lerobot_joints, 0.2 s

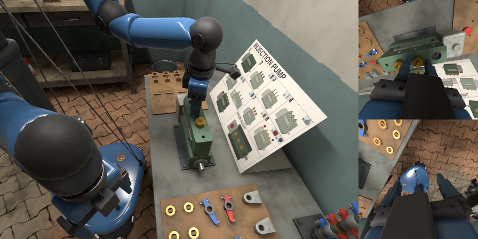R joints 30 -8 121 0 -113 0, 333 -360 182, 0 0 -100, -50 -87 0, 94. L joints -31 26 78 0 -103 -158, 514 -50 184, 0 0 -100, 16 99 0, 38. Torso joints 795. Base. Camera 476 -474 590, -2 67 -74, 100 7 3
{"right_j1.pos": 29.8, "right_j2.pos": -8.3, "right_j3.pos": 121.3, "right_j4.pos": 0.1, "right_j5.pos": -113.1, "right_j6.pos": 0.2, "right_grip.pos": 100, "left_j1.pos": -31.5, "left_j2.pos": 25.8, "left_j3.pos": 77.8, "left_j4.pos": 0.1, "left_j5.pos": -103.5, "left_j6.pos": -157.9, "left_grip.pos": 41, "t1.pos": 795.2, "forward.pos": 0.0, "left.pos": 0.0, "turn_left.pos": 0.0}

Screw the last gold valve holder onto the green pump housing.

{"right_j1.pos": 29.8, "right_j2.pos": -8.3, "right_j3.pos": 121.3, "right_j4.pos": 0.1, "right_j5.pos": -113.1, "right_j6.pos": 0.2, "right_grip.pos": 100, "left_j1.pos": -30.7, "left_j2.pos": 25.7, "left_j3.pos": 82.1, "left_j4.pos": 0.2, "left_j5.pos": -107.8, "left_j6.pos": -156.2, "left_grip.pos": 41, "t1.pos": 795.3, "forward.pos": -0.1, "left.pos": 0.1, "turn_left.pos": 0.0}
